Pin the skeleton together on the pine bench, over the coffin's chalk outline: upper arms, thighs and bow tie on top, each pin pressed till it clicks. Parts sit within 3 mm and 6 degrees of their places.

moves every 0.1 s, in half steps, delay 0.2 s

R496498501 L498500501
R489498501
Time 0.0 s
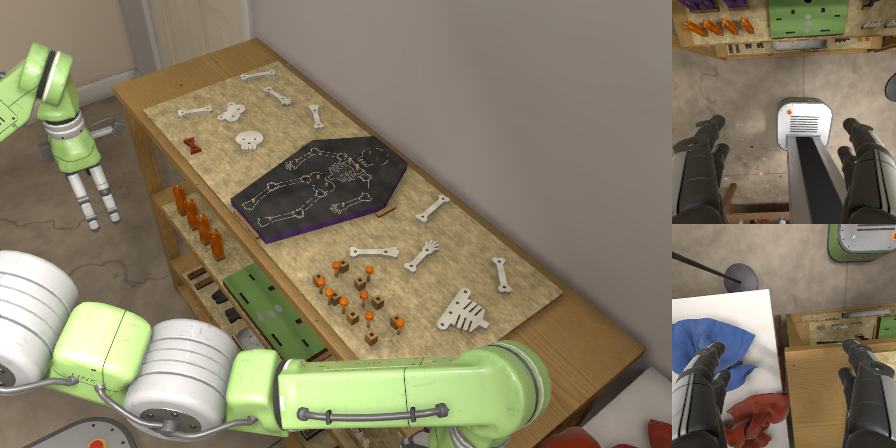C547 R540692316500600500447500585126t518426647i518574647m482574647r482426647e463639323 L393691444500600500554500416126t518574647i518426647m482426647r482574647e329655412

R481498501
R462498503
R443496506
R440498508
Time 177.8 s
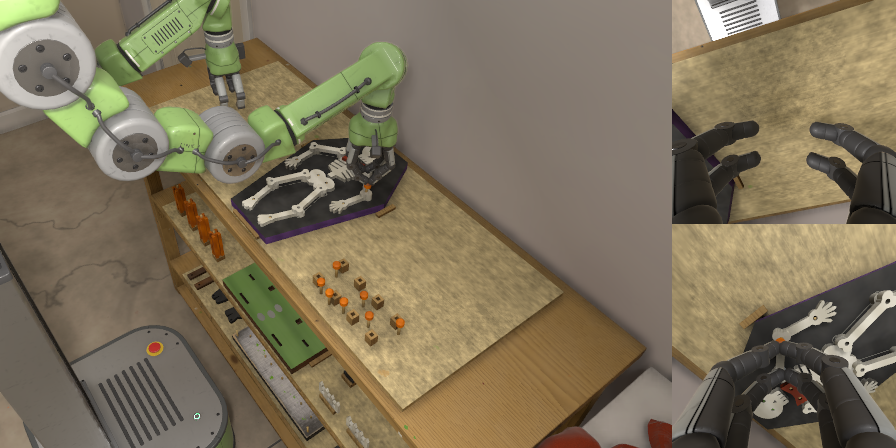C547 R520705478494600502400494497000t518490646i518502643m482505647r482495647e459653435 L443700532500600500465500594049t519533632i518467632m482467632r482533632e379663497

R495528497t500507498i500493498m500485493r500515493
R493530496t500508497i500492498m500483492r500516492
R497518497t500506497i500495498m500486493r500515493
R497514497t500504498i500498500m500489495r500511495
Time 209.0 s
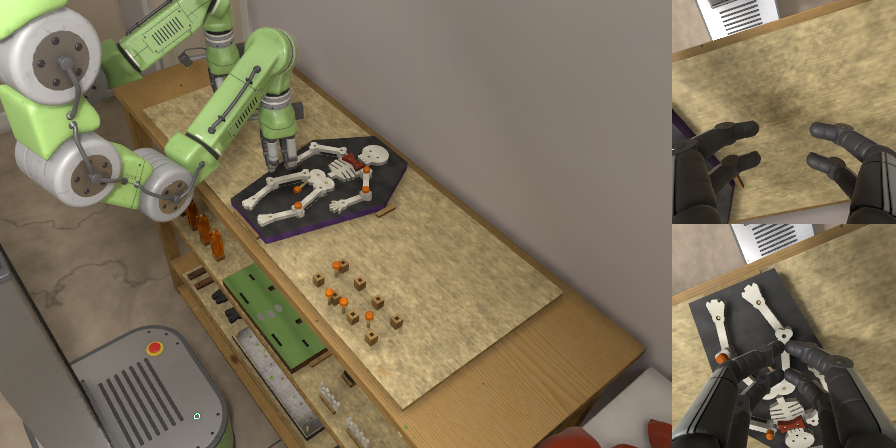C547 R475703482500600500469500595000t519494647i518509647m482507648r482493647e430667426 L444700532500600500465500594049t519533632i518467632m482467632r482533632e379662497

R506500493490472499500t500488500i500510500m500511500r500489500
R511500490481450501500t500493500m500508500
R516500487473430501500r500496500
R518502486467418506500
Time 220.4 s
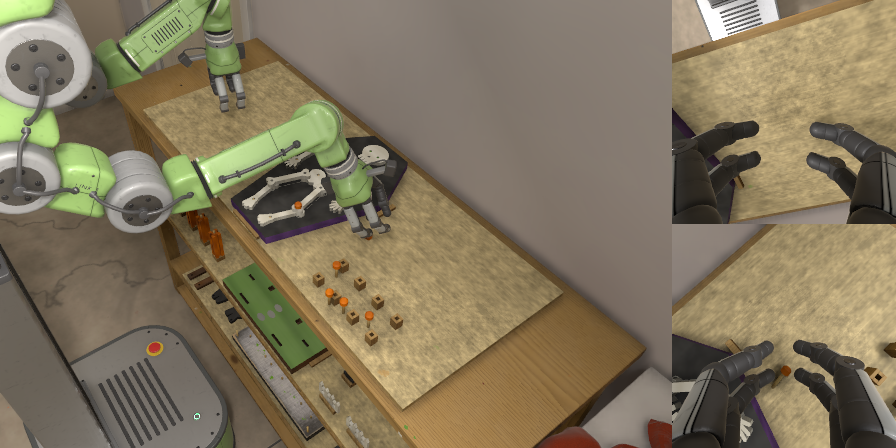C547 R524709447537593500476509403021t518481646i518518647m482519647r482481647e431657414 L443700532500600500465500594049t519533632i518467632m482467632r482533632e379663497

R502504490512558540500
R501506490510552535500
R500510492505542528500
R500512494501528519500
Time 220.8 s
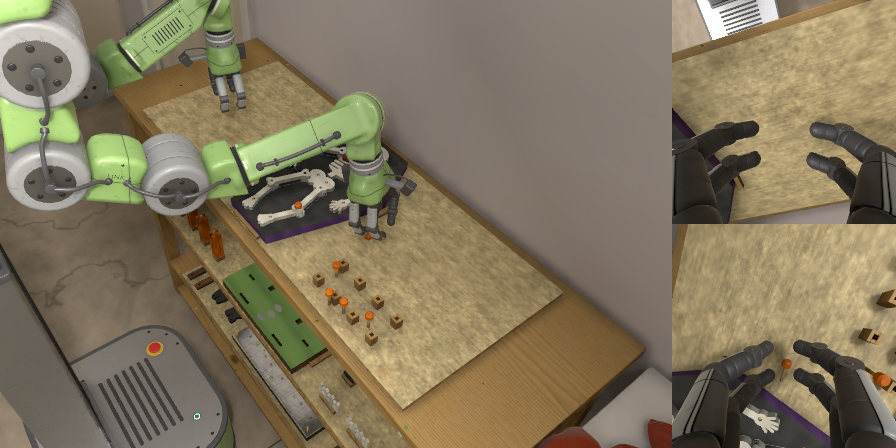C547 R524710445509600500438506422021t518481646i518518647m482519646r482481647e446651417 L444700532500600500465500594049t519533632i518467632m482467632r482533632e379663497

R499512498499514510500
R498510500
hold
R498500500
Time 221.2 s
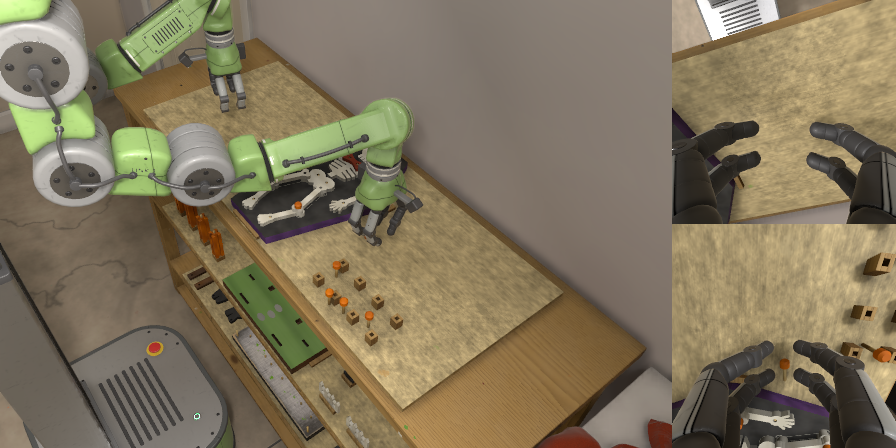C547 R524713444500600500428500431021t518481646i518518647m482519646r482481647e451650418 L444700532500600500465500594049t519533632i518467632m482467632r482533632e379663497

hold
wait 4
R496504499
R496508501
R496516501500502500500
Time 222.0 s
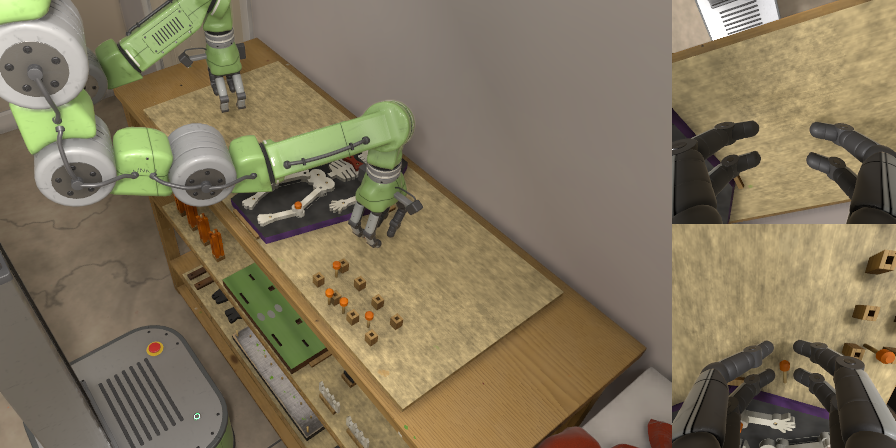C547 R524714444500600500428500431021t518481646i518518647m482519646r482481647e451650418 L444700532500600500465500594049t519533632i518467632m482467632r482533632e379662497

R496520501
R496522499
R498518500t500502500i500497500m500498500r500503500
R498512500t500505500i500495500m500495500r500506500
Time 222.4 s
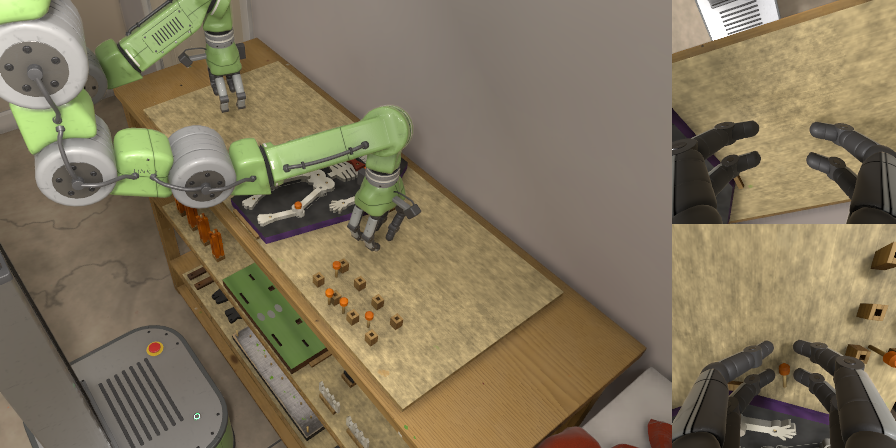C547 R524718445500600500427500431021t518481646i518518647m482519646r482481647e451652418 L444700532500600500465500594049t519533632i518467632m482467632r482533632e379663497

Ri500495500
Rt500505500i500495500m500495500r500506500
Rt500505500i500495500m500495500r500506500
R496504499t500505500i500495500m500500499r500501500
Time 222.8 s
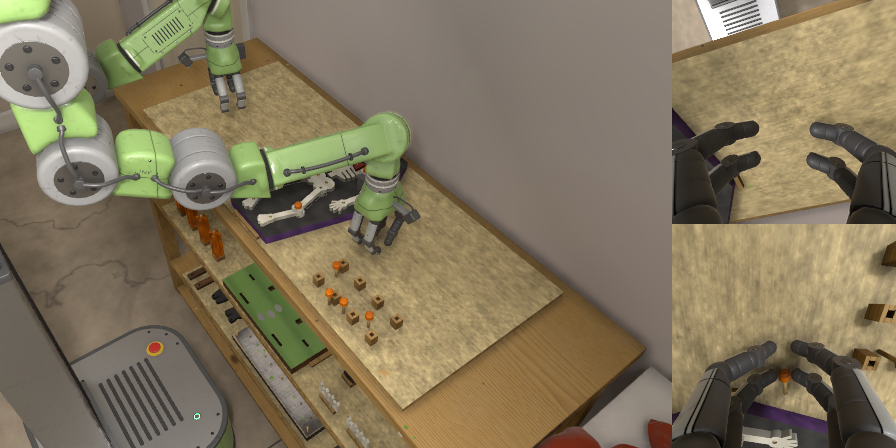C547 R524719445500600500427500431010t518487646i518513647m482515647r482486647e451652418 L444700532500600500465500594049t519533632i518467632m482467632r482533632e379663497

Rt500505500i500494500m500500499
Rt500505500i500494499r500500499
Rt500503500i500497500r500502500
Rt500502498i500495497m500494498r500507497
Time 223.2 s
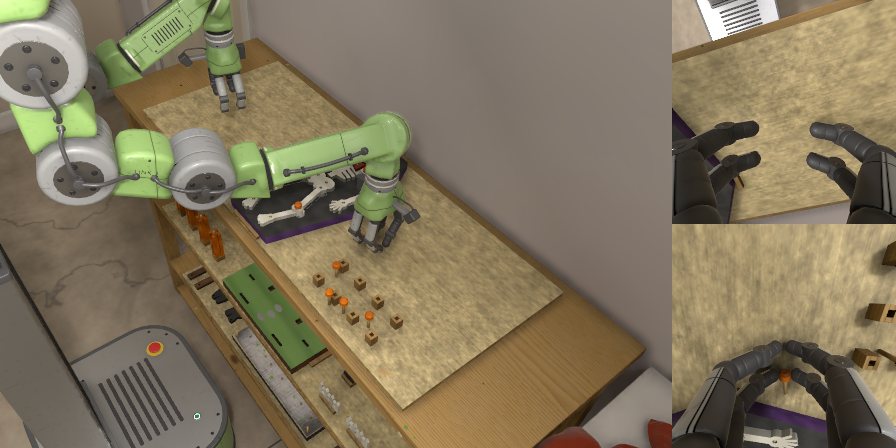C547 R524719445500600500427500431000t518492647i518508647m482515647r482486647e451652418 L444700532500600500465500594049t519533632i518467632m482467632r482533632e379663497

Rt500506496i500490495m500488496r500513495
Rt500510495i500484492m500483493r500518492
Rr500517493
R498500500i500486493
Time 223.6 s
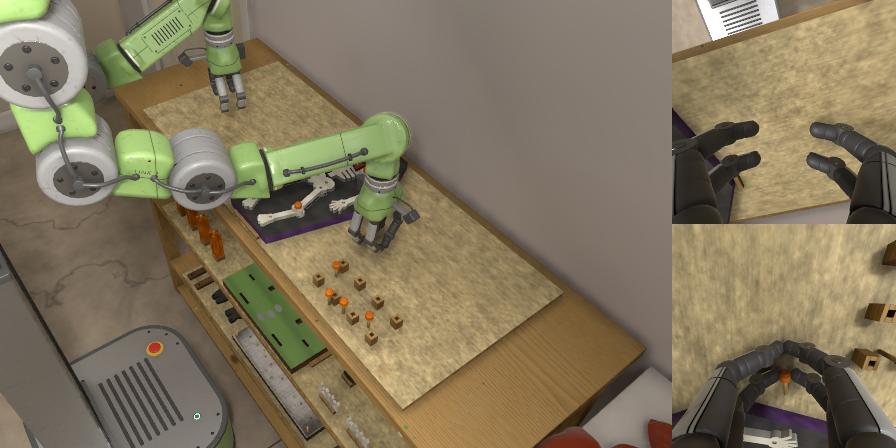C547 R524719445500600500427500431000t518494646i518506646m482514646r482488646e451652418 L444700532500600500465500594049t519533632i518467632m482467632r482533632e379663497

R498490500 L494500507
R498478500 L488498514
R498456501 L482498520
R495440503500498498500 L480498522
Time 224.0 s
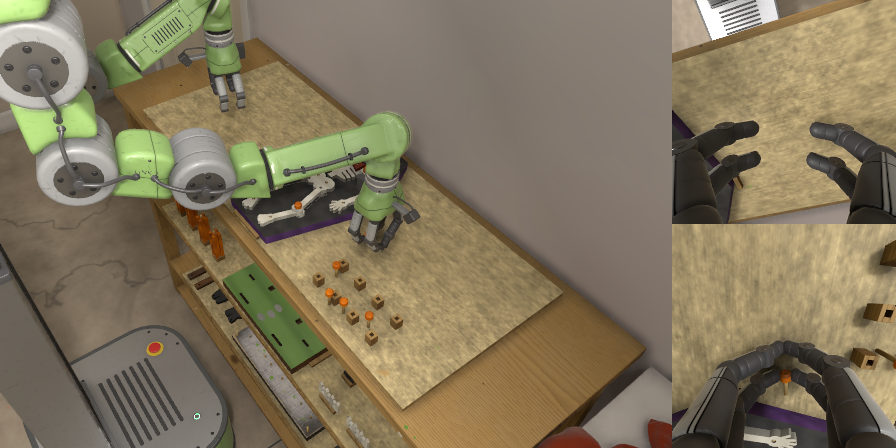C547 R524717445500600500427500431000t518494646i518505646m482514646r482488646e451652418 L443700533500600500466500594049t519533632i518467632m482467632r482533632e379662498

R493428513504492493500 L481500520
R488428522507486487500 L483500516
R486440531509480482500 L489498510
R487454536510476476500
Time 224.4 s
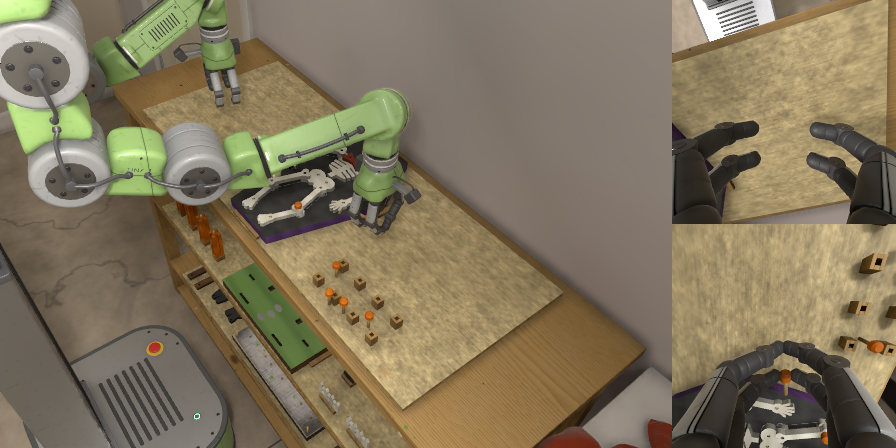C547 R523703448507600504432507427000t518494646i518505646m482514646r482488646e448649418 L439700537500600500465500594049t519533632i518467632m482467632r482533632e377662498

R486468540509474473500t500502499i500495498m500493498r500507498
R483476541509474473500t500500499i500498499m500495499r500504499
R483484541509474473500t500500499i500499499m500495499
R483490541507474471500r500505498
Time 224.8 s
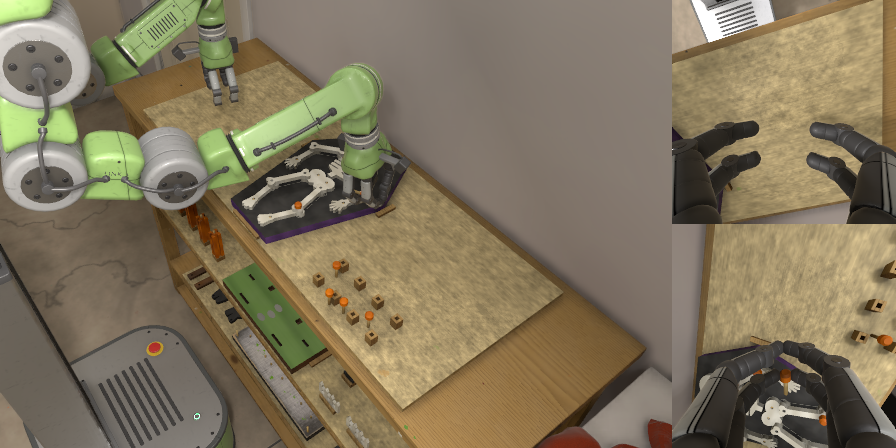C547 R521697456522597512447522418000t518493646i518506646m482515646r482488646e438652417 L439700538500600500465500594049t519533632i518467632m482467632r482533632e377662499

R483496541505474470500i500498499
R483498541505476470500
R486500540503476470500
R484502539504478468500
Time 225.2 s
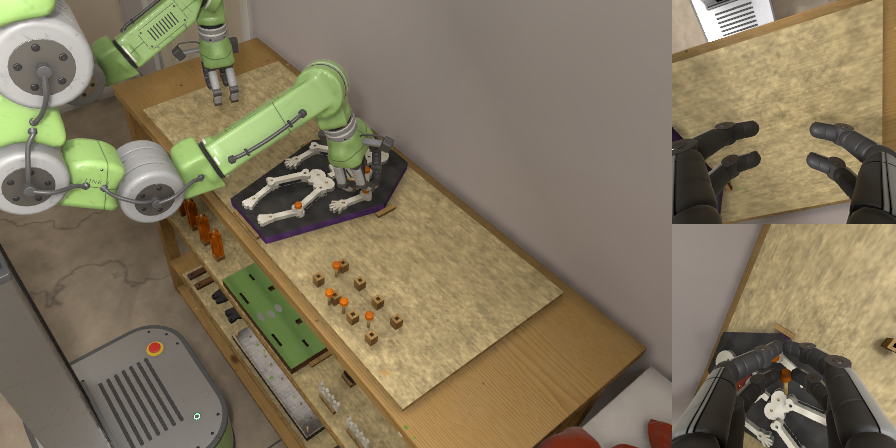C547 R518695465538590521469534411000t518492646i518506646m482515647r482488646e429656414 L439700538500600500465500594049t519533632i518467632m482467632r482533632e377662499

R483502541502478468500
R483502541502478468500t500502500i500497499
R485500542500478467500
R485502542498480467500
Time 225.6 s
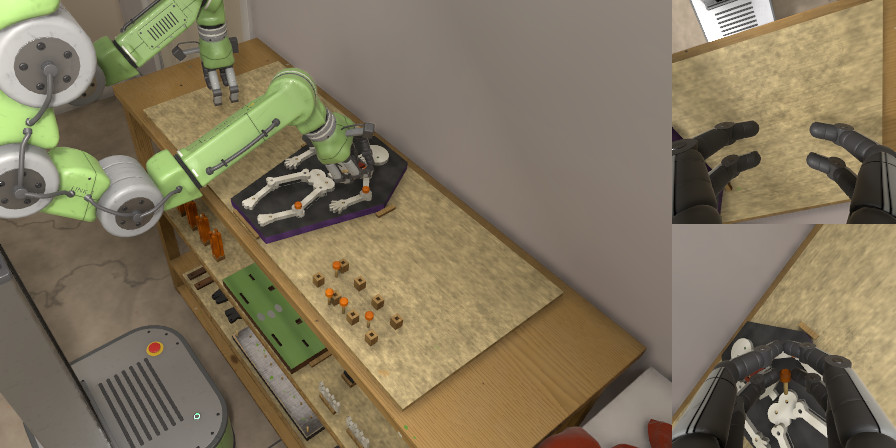C547 R515695475555578530495539408000t518493646i518506646m482515647r482488646e421661410 L439700538500600500465500594049t519533632i518467632m482467632r482533632e377662499

R483502541498482467500t500502499
R484502539499482465500
R486500540497482464500
R486500540495484464500
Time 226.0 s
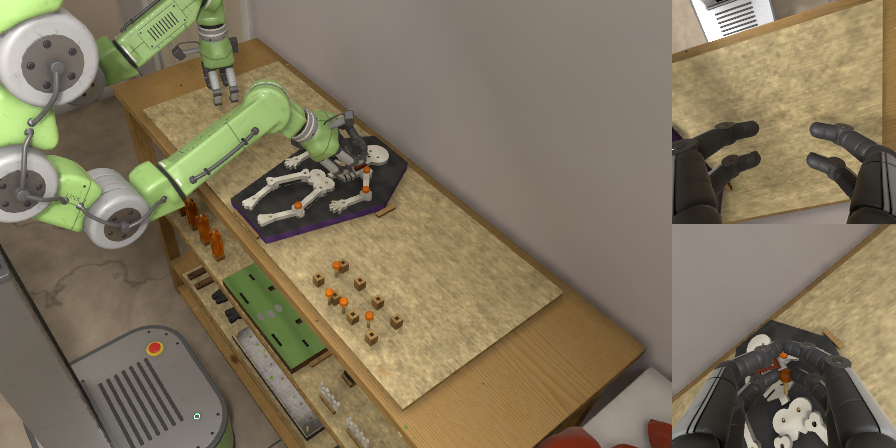C547 R513695484568563537517536408000t518493646i518506646m482515647r482488646e416664407 L439700538500600500465500594049t519533632i518467632m482467632r482533632e377662499

R485502542495486464500
R485502542495486464500
R485502542495486464500
R485504542493488463500
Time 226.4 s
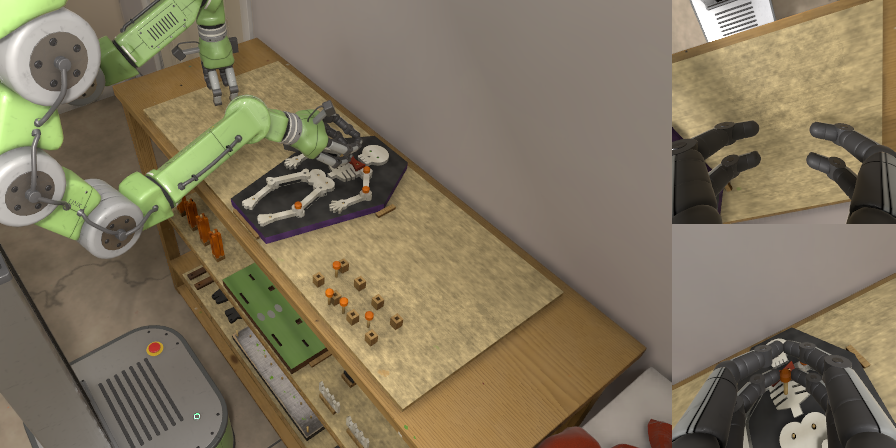C547 R511695493578546542534525409000t518493646i518506646m482515647r482488646e414667405 L439700538500600500465500594049t519533632i518467632m482467632r482533632e377662499

R485504542493490463500
R485506542493490463500
R486510538492492465500
R489512534493494469500
